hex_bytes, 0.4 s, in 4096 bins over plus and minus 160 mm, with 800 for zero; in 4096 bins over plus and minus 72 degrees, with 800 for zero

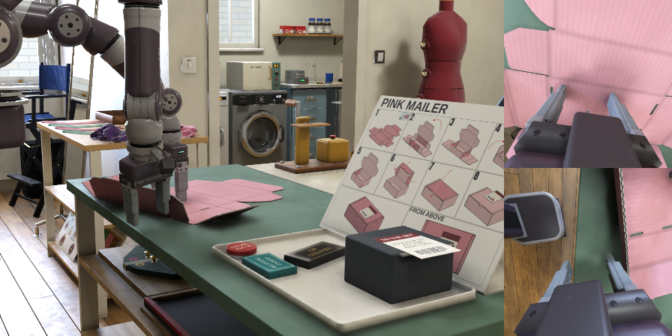R -209 323 1265, -2 98 21, 69 -14 71, 65. L -199 342 1521, 1 100 1, 73 0 -69, 79. Base. Camera 357, 0 18 98, 100 0 0

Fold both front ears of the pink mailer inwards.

7739907A98008008004EF800800800800800800278800800800
